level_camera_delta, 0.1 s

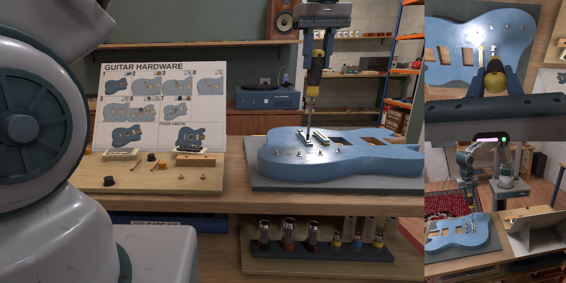R 236 15 602, 0 100 -1, -100 0 -8, 31. Camera 1134, -1 31 95, 100 2 0

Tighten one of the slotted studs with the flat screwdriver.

R503499501500442501491
